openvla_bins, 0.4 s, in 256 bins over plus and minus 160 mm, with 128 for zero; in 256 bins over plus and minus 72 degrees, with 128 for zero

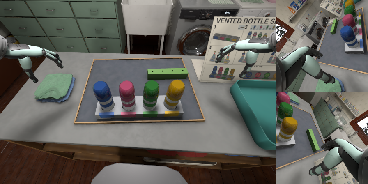R 306 -84 395, 1 59 81, -53 -68 50, 73, tips 13 -3 104, 18 82 106, 3 82 105. L -300 -67 395, 1 59 81, -63 63 -45, 74, tips 13 4 105, 17 -82 105, 4 -82 105. Base. Head 3 45. Camera 492, -1 -59 -81

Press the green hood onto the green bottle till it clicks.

130 129 130 128 128 129 231 128 128 128 128 128 128 128 128 128 128 128 128 128 128 128 233 128 128 128 128 128 128 128 128 128 128 128 128 128 128
